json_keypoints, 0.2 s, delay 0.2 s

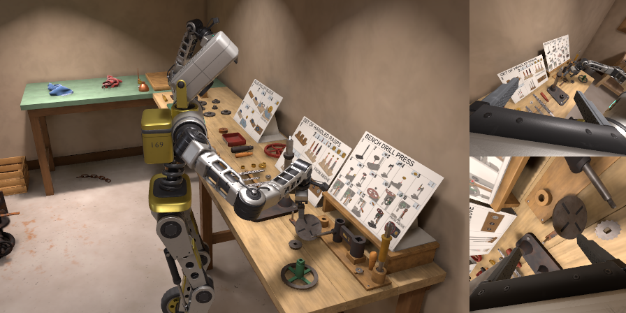R 473 -182 132, 18 37 -91, -24 -88 -40, 110. L 246 320 601, 67 -54 -50, -64 -77 -3, 110. Base. Camera 14 -1520 1005, 13 89 -44, 99 -14 1
{"right": {"points": [451.4, -226.5, 241.5, 488.4, -125.0, 158.2, 457.8, -239.8, 105.8]}, "left": {"points": [164.6, 385.1, 660.7, 204.0, 270.1, 598.6, 287.2, 369.9, 602.7]}, "base": [0.0, 0.0, 0.000]}

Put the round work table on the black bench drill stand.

{"right": {"points": [463.2, -270.3, 223.6, 535.0, -192.8, 137.2, 428.2, -252.3, 92.9]}, "left": {"points": [164.7, 385.0, 660.7, 204.1, 270.1, 598.5, 287.3, 369.9, 602.6]}, "base": [-0.1, 0.0, 0.000]}
